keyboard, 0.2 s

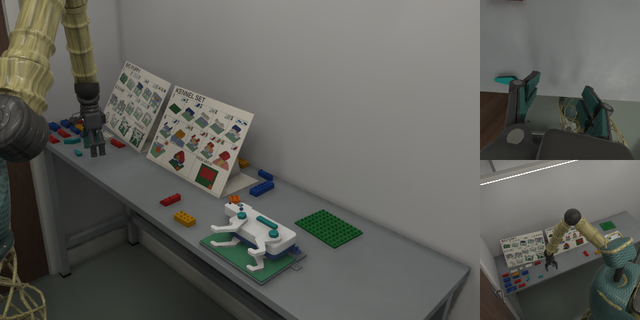R -512 714 1565, 1 100 -1, 53 -1 -85, 79. Base. Camera 781, 1 43 90, 100 -3 0

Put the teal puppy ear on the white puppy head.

> a29 w32 q4
